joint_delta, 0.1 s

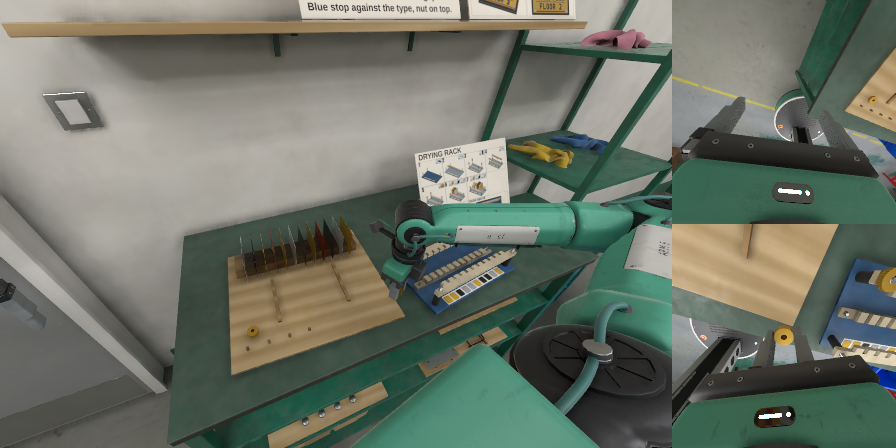R joints 62 84 -74 133 -99 83 31, 385 -384 105, 0 1 -100, 31 -95 -1, 27. L joints 98 55 -86 107 98 -98 53, 553 288 264, 0 0 -100, 0 -100 0, 110. Torso joints 621. Base. Head -32 38. Camera 127 -46 624, 67 -41 -62, -53 -85 0

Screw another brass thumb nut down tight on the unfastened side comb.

R497561507497523482340490 B500500500
